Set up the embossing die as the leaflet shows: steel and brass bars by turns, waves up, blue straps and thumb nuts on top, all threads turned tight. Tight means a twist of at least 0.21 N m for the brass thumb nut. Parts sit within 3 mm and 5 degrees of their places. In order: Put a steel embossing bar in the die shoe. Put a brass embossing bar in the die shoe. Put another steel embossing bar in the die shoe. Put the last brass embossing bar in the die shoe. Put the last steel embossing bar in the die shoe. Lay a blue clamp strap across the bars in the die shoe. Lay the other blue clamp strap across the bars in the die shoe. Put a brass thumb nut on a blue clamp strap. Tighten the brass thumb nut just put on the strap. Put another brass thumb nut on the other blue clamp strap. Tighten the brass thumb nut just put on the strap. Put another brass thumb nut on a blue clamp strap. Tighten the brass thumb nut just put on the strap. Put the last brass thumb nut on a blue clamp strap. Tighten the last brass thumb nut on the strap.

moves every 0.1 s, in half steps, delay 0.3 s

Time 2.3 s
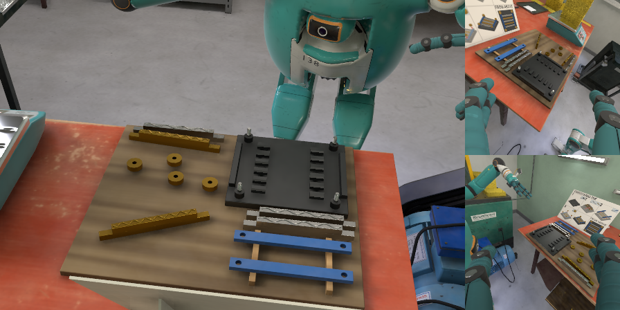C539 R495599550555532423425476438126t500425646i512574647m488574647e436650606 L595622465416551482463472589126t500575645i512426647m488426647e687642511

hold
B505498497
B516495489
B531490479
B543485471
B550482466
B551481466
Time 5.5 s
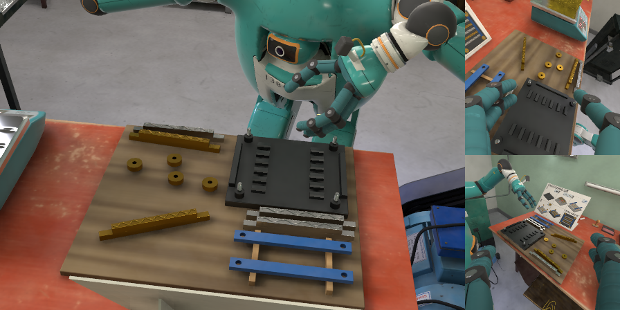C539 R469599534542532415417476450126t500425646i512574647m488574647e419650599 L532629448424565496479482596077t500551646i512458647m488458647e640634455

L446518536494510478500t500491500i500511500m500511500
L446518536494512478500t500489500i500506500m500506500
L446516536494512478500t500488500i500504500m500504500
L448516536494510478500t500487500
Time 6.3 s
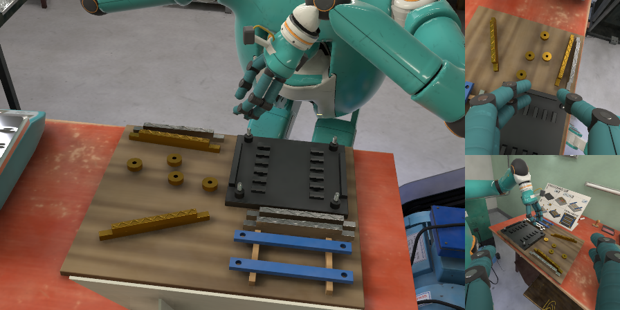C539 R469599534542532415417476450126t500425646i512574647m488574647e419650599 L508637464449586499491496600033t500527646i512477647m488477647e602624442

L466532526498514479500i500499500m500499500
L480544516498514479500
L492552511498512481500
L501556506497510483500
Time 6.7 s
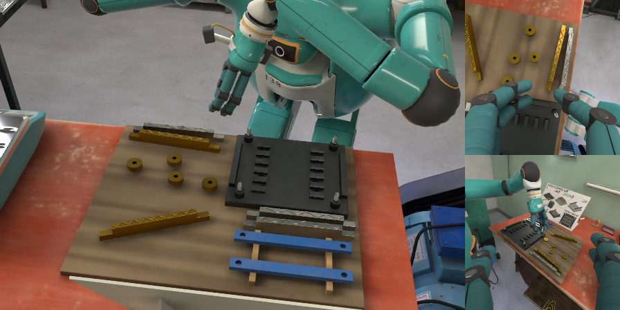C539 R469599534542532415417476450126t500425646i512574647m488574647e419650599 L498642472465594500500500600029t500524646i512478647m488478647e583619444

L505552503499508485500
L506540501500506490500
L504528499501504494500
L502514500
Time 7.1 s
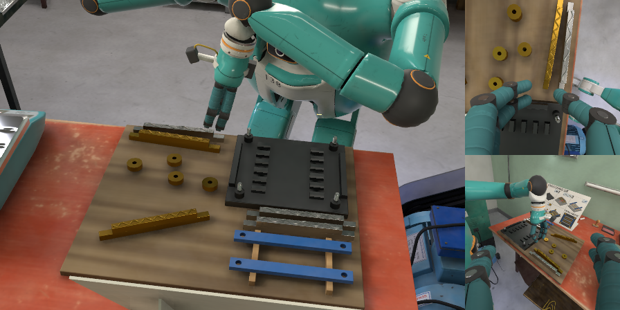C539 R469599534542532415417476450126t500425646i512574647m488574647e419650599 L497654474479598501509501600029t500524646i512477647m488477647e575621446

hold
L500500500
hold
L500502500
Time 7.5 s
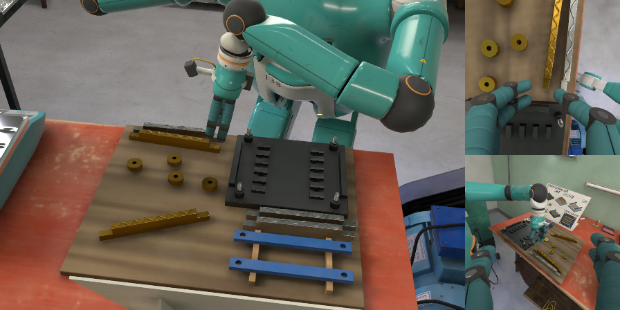C539 R469599534542532415417476450126t500425646i512574647m488574647e419650599 L498659474483598502511500599029t500524646i512477647m488477647e575624446

L500514500498500500500
L500526502
L500530502
L500530502
L500530500
L500530500
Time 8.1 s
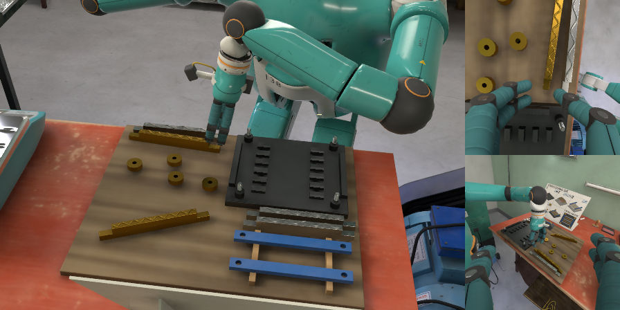C539 R469599534542532415417476450126t500425646i512574647m488574647e419650599 L498662474483598502511500599029t500524646i512477647m488477647e575626446

L500522500
L500516500
L499510496
L498504491
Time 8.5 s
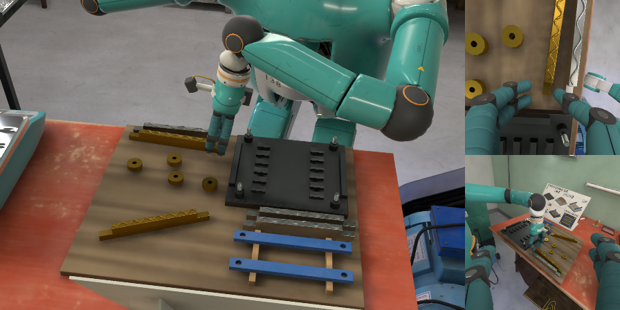C539 R469599534542532415417476450126t500425646i512574647m488574647e419650599 L498668474483598502511500599029t500524646i512477647m488477647e576629446

L497500485
L496500481
L497500477
L496500479t500498499
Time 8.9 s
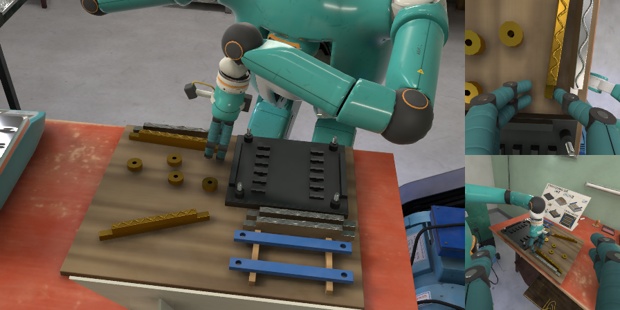C539 R469599534542532415417476450126t500425646i512574647m488574647e419650599 L498671473483598502511500599030t500524646i512477647m488477647e576631446

L497500483
L498500489t500497499
hold
Lt500497499
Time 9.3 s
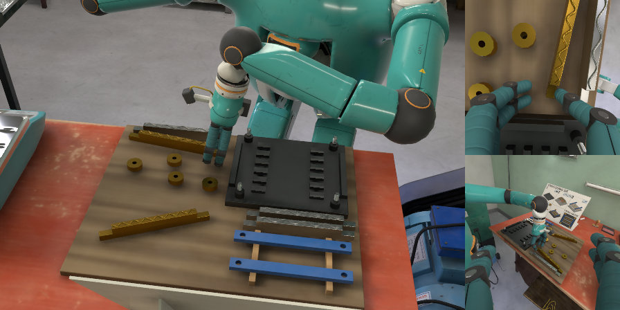C539 R469599534542532415417476450126t500425646i512574647m488574647e419650599 L497671469483598502511500599031t500525646i512477647m488477647e577630446

hold
hold
L498482500
L498464500t500499500i500504500m500504500
L498450502t500501500i500505500m500505500
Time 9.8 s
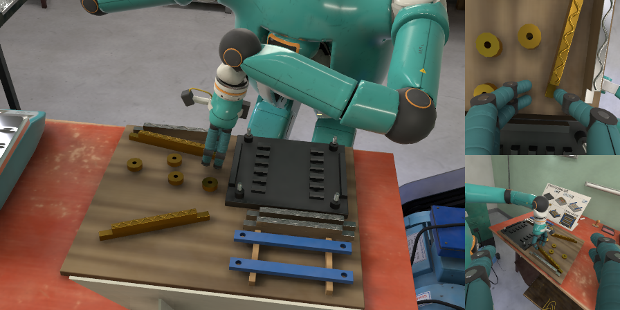C539 R469599534542532415417476450126t500425646i512574647m488574647e419650599 L497671468483598502511500599030t500524645i512477647m488477647e577630446

L495442505i500502500m500502500
L484452517t500493499i500504499m500504499
L471470533500502502500t500498500i500502500m500502500
L455488550t500496500
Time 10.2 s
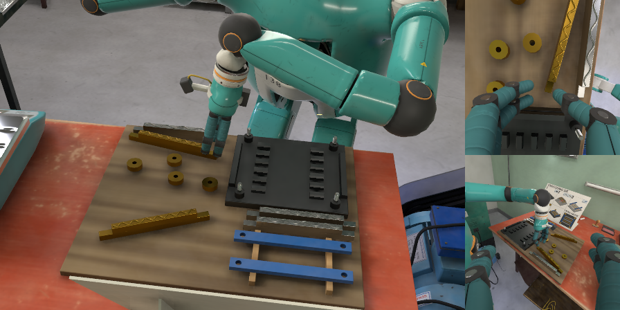C539 R469599534542532415417476450126t500425646i512574647m488574647e419650599 L497662468483598501511501599025t500523645i512481647m488481647e576626446

L443498560502500502500t500496499i500504499m500504499
L443508560501500504500t500487495i500511496m500511496
L450516553501500504500t500499500i500502500m500502500
L466516538t500503502i500496501m500496501
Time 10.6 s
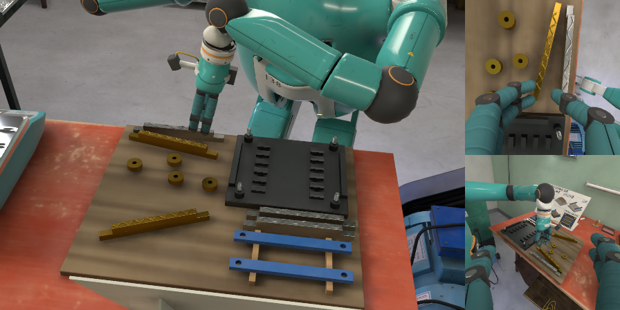C539 R469599534542532415417476450126t500425646i512574647m488574647e419650599 L489656476482598502512501599020t500520645i512483646m488483646e568622448

L479512524
L490508510i500496501m500496501
hold
hold
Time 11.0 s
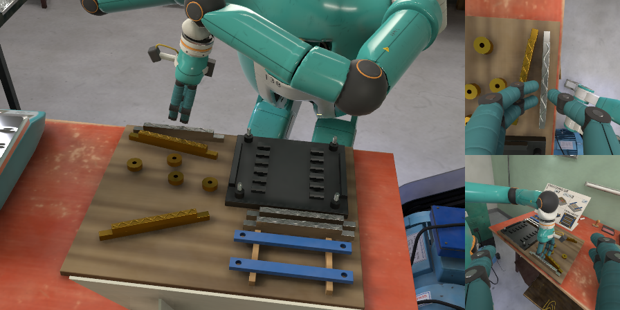C539 R469599534542532415417476450126t500425646i512574647m488574647e419650599 L479659486480598502512500599014t500516644i512485646m488485646e557622454

hold
L500514500
L500530500
L500536500e504528501
L500532500
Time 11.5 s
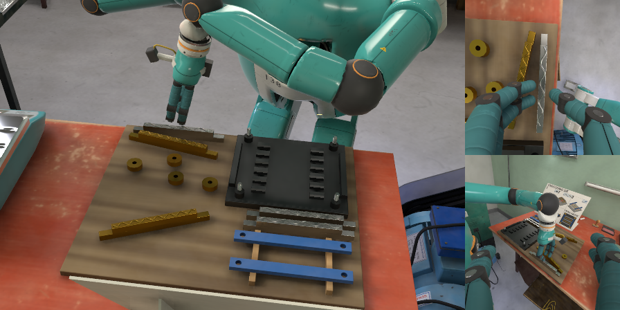C539 R469599534542532415417476450126t500425646i512574647m488574647e419650599 L478660487480598502512500599018t500518645i512483646m488483646e556623455

L500526500
L500520500
L500512500
hold
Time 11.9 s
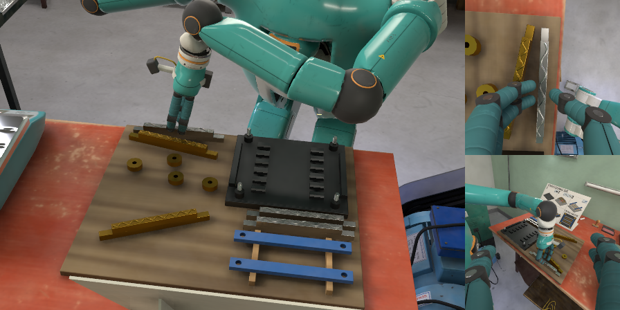C539 R469599534542532415417476450126t500425646i512574647m488574647e419650599 L478667487480598502512500599018t500518645i512483646m488483646e556627455

hold
L500502498500500500500m500498501
Lt500496500i500504500m500502501
Lt500495500m500503500
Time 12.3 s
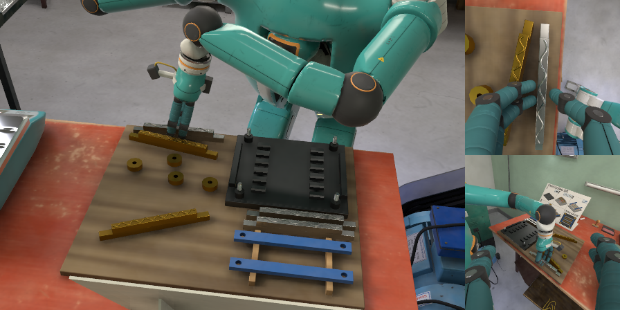C539 R469599534542532415417476450126t500425646i512574647m488574647e419650599 L478669487479598502512500599017t500518645i512483646m488485646e557629455

Li500504500m500504500
Lt500495500i500505500m500505500
Lt500501500m500499500
Lt500499500i500501500m500501500
Lt500489495i500507496m500508496
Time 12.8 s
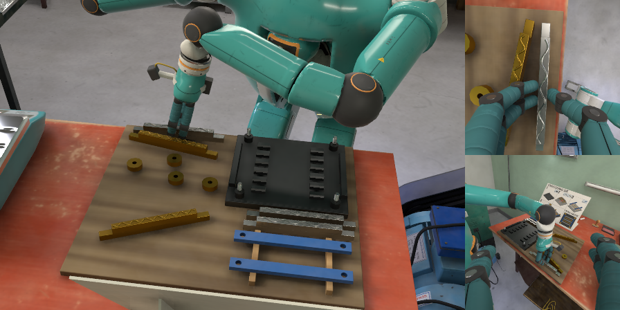C539 R469599534542532415417476450126t500425646i512574647m488574647e419650599 L479670487479598502512501599010t500514646i512487647m488487647e557629455

Lt500479490i500514493m500516493
L500498502t500474485i500519490m500520490
L500482500t500476486i500519491
L500464500m500520491
L500442498t500477487
L506430499
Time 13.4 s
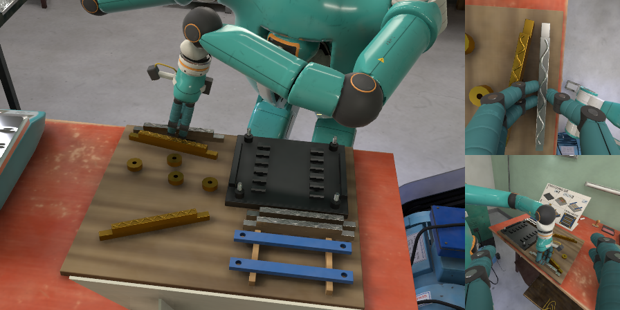C539 R469599534542532415417476450126t500425646i512574647m488574647e419650599 L479670487480598502512500599006t500511645i512488646m488488646e557629455

L520436494
L535454489
L557476483
L576492479
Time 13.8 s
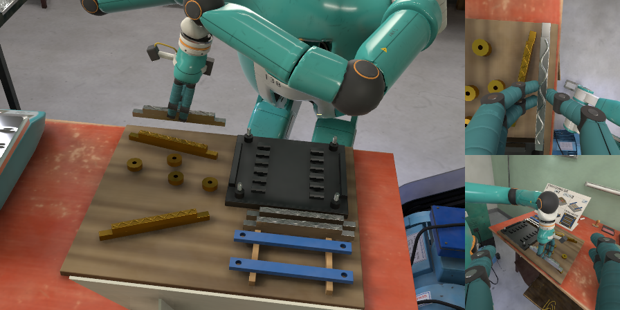C539 R469599534542532415417476450126t500425646i512574647m488574647e419650599 L479657487479598502512500599006t500511644i512488646m488488646e556623455

L589498473e583502464
L598498471e597488465
L602500472e604492470
L600502471e600502480
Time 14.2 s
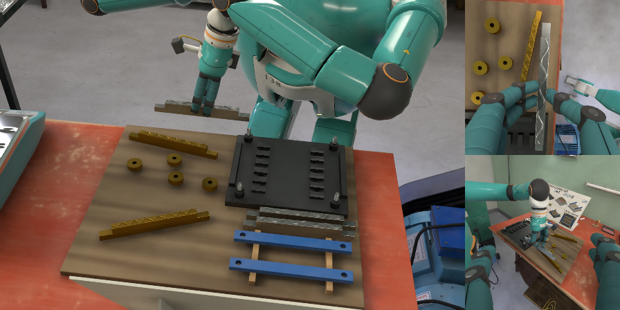C539 R469599534542532415417476450126t500425646i512574647m488574647e419650599 L493653483479598502512500599006t500511644i512488646m488488646e566621449

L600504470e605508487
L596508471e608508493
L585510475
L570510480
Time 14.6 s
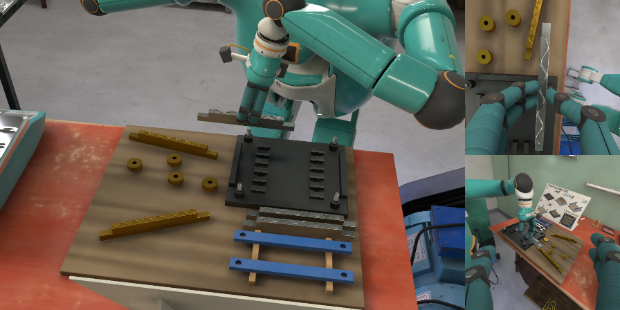C539 R469599534542532415417476450126t500425646i512574647m488574647e419650599 L515654476479598502512501599006t500511644i512488646m488488646e588620443

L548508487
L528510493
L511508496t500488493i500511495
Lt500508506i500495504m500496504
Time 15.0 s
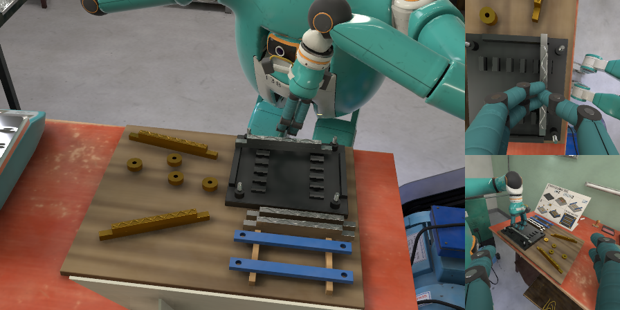C539 R469599534542532415417476450126t500425646i512574647m488574647e419650599 L532656471479598502512500599000t500501639i512496643m488497643e609622443

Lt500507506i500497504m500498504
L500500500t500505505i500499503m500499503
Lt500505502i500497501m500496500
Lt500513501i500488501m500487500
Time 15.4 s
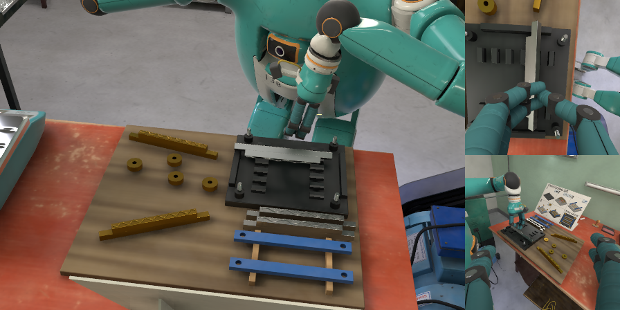C539 R469599534542532415417476450126t500425646i512574647m488574647e419650599 L535657470479598502512500599000t500503642i512495645m488495645e614622444

L496502497503500496500t500519500i500481500m500481500
L495504495506500493500i500484500
L493504493508502489500
L492504490511502488500
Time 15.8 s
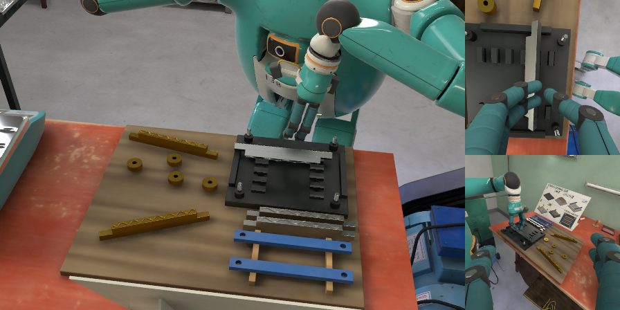C539 R469599534542532415417476450126t500425646i512574647m488574647e419650599 L535657470480598503512500599009t500514646i512488647m488488646e614622444

L490506488511500486500
L488508487511500486500m500499500
L488506489513502486500e476494497
L490506490511502486500e478484498
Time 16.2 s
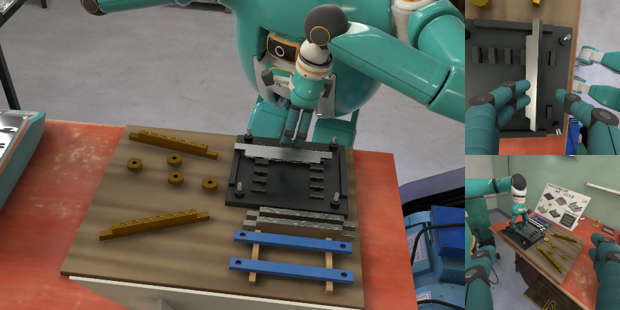C539 R469599534542532415417476450126t500425646i512574647m488574647e419650599 L533658469488599510512492599034t500526645i512475647m488476647e610623443

L492506490509502487500e480484498
L493504493508500491500e484492499
L495502493505500495500
L498502498503500496500
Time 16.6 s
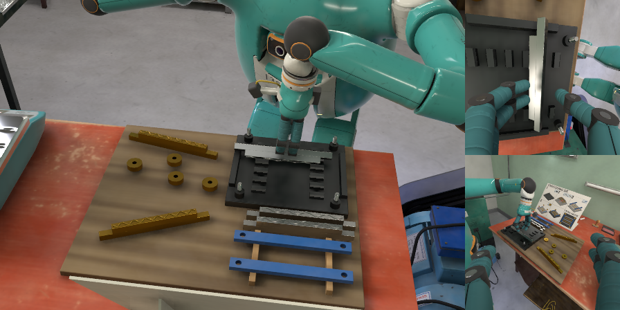C539 R469599534542532415417476450126t500425646i512574647m488574647e419650599 L531659466499598518512482598034t500526645i512475647m488475647e604622442

hold
L500500500
hold
hold
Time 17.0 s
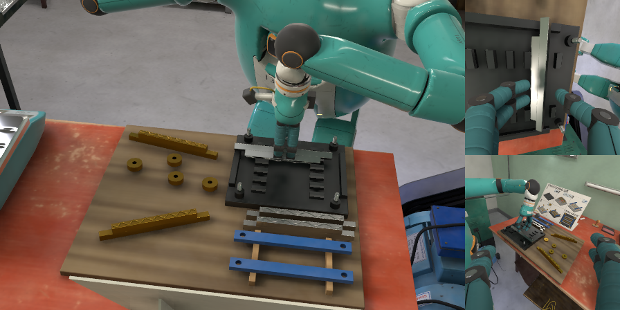C539 R469599534542532415417476450126t500425646i512574647m488574647e419650599 L531660466503597522511478597034t500526645i512475647m488475647e601621442

L500508500
L500518500
L500522500
L500522500
L500520500
L500518500
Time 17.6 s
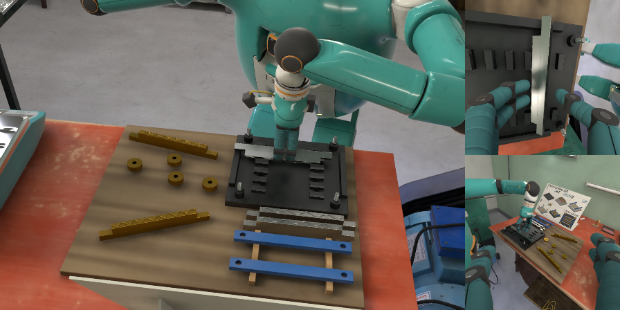C539 R469599534542532415417476450126t500425646i512574647m488574647e419650599 L531662465503598522511478597034t500526645i512475647m488475647e601622442

L500510500
L500504500
hold
hold
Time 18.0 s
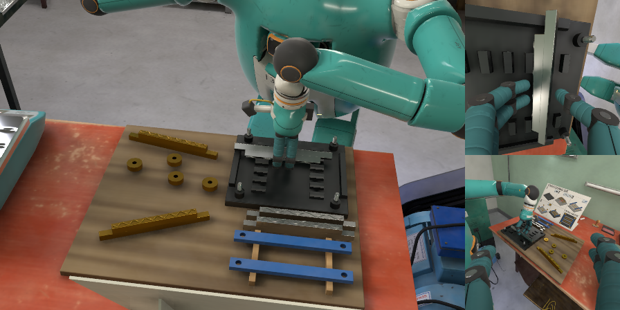C539 R469599534542532415417476450126t500425646i512574647m488574647e419650599 L531666465503598522511478597034t500526645i512475647m488475647e602624442

hold
L500502500t500496500i500504500m500504500
Lt500495500i500505500m500505500
Li500505500m500505500
Lt500495500i500505500m500505500
Lt500499500i500501500m500501500
Lt500494498i500505498m500505498
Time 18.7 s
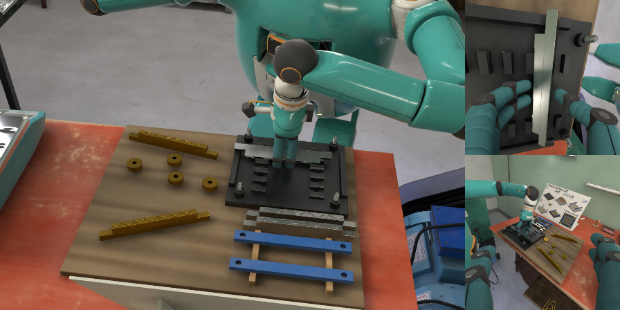C539 R469599534542532415417476450126t500425646i512574647m488574647e419650599 L531667465503598522511478597029t500523645i512477647m488478647e602625442

Lt500489496i500509497m500509497
Lt500486495i500512496m500512496
Lt500487495
Lt500486495i500512496m500513496
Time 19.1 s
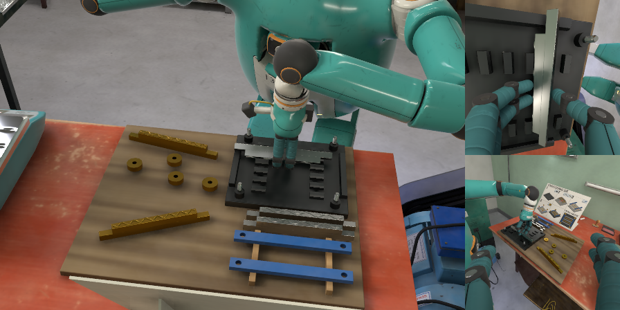C539 R469599534542532415417476450126t500425646i512574647m488574647e419650599 L531667465503598522511478597024t500521645i512479647m488479647e602625442

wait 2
L500498502496500501500
L500498502489500502500
L501496504485500501500
L503496505481500502500
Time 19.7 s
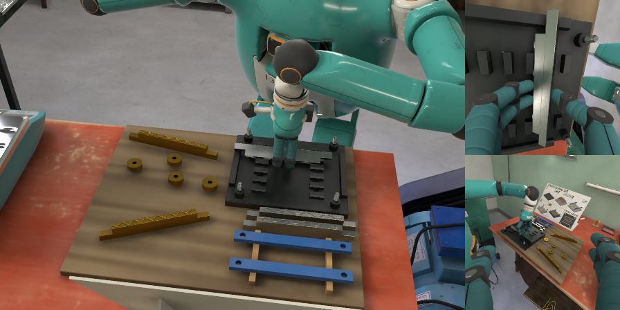C539 R469599534542532415417476450126t500425646i512574647m488574647e419650599 L531667465503598522511478597022t500519645i512480646m488480647e602625442

L507496507477500503500
L509496508477500503500
L510496510477500503500
L510498510477500501500
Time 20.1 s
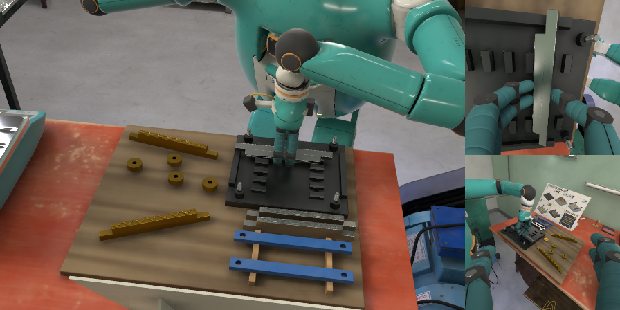C539 R469599534542532415417476450126t500425646i512574647m488574647e419650599 L531667466501600509512491599022t500519645i512480646m488480647e602623442

L510500510481500502500e498480500
L508498510483500503500e498474500
L509498508487500502500e496474501
L507500506492500500500e500478500
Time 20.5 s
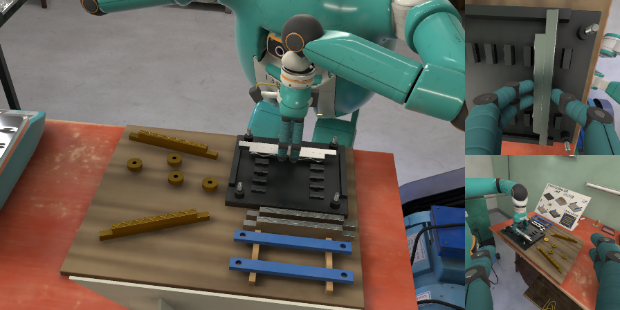C539 R469599534542532415417476450126t500425646i512574647m488574647e419650599 L533666467499600491512509599022t500519645i512480646m488480647e601620442

L504500503
hold
L500498500500500500500
hold
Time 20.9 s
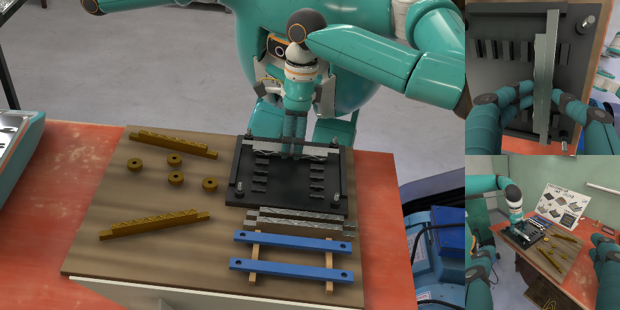C539 R469599534542532415417476450126t500425646i512574647m488574647e419650599 L535666469498598483511517598022t500519645i512481646m488481646e601615442

L500500502
L502500502494500501500
L501502504489500502500
L501502504489500502500
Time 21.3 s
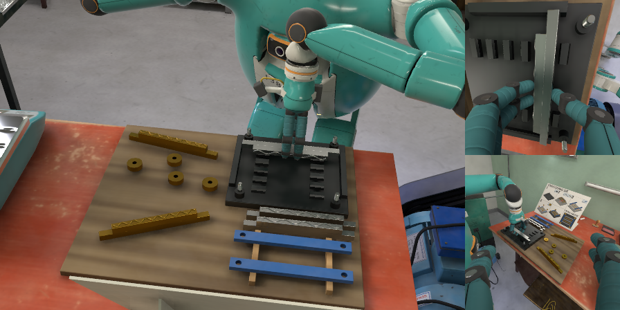C539 R469599534542532415417476450126t500425646i512574647m488574647e419650599 L535666469498598482511518598022t500519645i512481646m488481646e601615442

L501502504492500500500
L502502502494500499500
L500502502498500500500t500490496i500508497m500509497
Lt500496499i500503499m500503499
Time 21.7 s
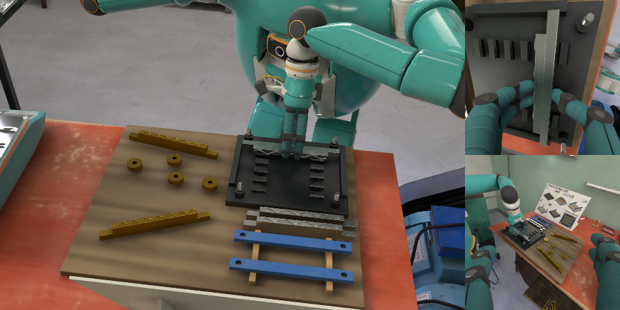C539 R469599534542532415417476450126t500425646i512574647m488574647e419650599 L535666469496597476511525596022t500519645i512481646m488481646e599614442

Lt500501500i500499500m500499500
L500502500t500502500i500498500m500498500
Lt500504500i500497500m500497500
hold
hold
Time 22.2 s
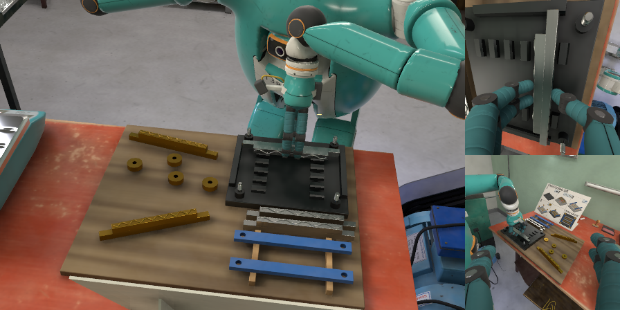C539 R469599534542532415417476450126t500425646i512574647m488574647e419650599 L535666469497596474511526596024t500520645i512480646m488480647e598614442

hold
Lt500505500i500497500m500496500
L500498498508500500500t500506500i500497500
L500496498517500497500t500506500i500497500
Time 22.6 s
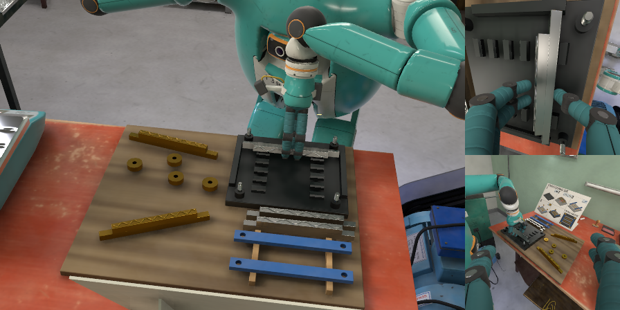C539 R469599534542532415417476450126t500425646i512574647m488574647e419650599 L535667469497597474511526596029t500523645i512477646m488477647e598614442

L498494498527500497500t500503500
L499496496534500495500t500499500
L499498494538500495500
L497498495535500497500
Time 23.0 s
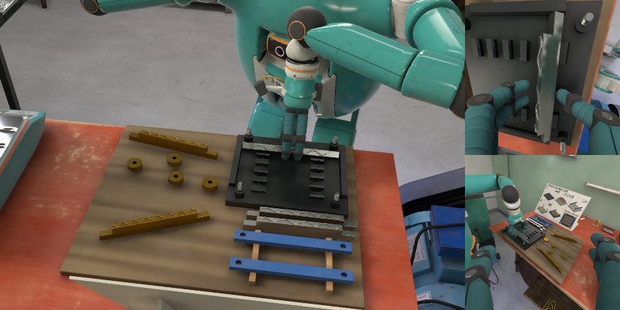C539 R469599534542532415417476450126t500425646i512574647m488574647e419650599 L535666469498598480511520597038t500529645i512474646m488474647e600615442

L498498498523500499500
hold
hold
L501502496504500499500t500496500i500504500m500504500
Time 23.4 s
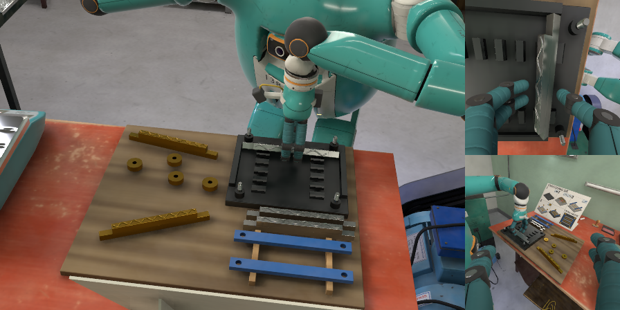C539 R469599534542532415417476450126t500425646i512574647m488574647e419650599 L535666469501600507512493599038t500528645i512473646m488473647e605618442

L499504494513500498500t500498500i500502500m500502500
L499504494521502496500t500493498i500505499m500506498
L499504494523502497500t500496500i500504500m500505500
L499504496523500497500t500496499m500504499
